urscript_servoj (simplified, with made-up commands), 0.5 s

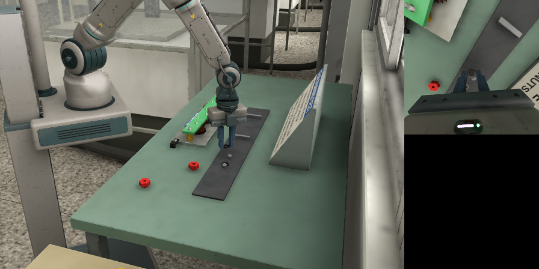R joints 54 41 18 112 -24 31 -104, 424 -298 47, 0 0 -100, 100 -8 0, 23. Torso joints 594. Base. Camera -75 -1343 632, 34 84 -43, 93 -37 0
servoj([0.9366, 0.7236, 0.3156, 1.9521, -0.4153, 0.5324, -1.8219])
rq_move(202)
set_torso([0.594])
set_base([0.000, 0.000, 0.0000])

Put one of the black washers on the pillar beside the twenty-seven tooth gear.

servoj([0.7840, 0.6001, 0.2604, 2.0052, -0.2694, 0.5730, -1.4570])
rq_move(255)
set_base([0.000, 0.000, 0.0001])
